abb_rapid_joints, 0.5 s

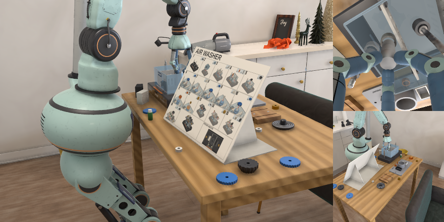R joints -18 5 131 -5 36 -12, 308 102 145, -1 -1 -100, 83 55 -1, 19, tips 0 -18 146, 15 8 146, -16 8 146. Torso joints 259. Base. Camera -198 -1307 496, 28 90 -34, 95 -31 -4
MoveAbsJ [-17.8,5.3,131.4,-4.8,35.6,-12.0], vmax, fine, tool0;
g_MoveTo 19.1;
Set_thumb [0.0,-18.1,146.2];
Set_index [14.9,8.3,146.0];
Set_middle [-15.5,8.2,146.3];
Set_torso [259.4];
Set_base [0.0,0.0,0.0];

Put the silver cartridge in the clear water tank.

MoveAbsJ [-17.9,5.8,131.6,-4.9,34.9,-11.9], vmax, fine, tool0;
g_MoveTo 4.5;
Set_thumb [0.0,-11.3,143.2];
Set_index [8.9,4.3,143.0];
Set_middle [-7.5,4.2,142.3];
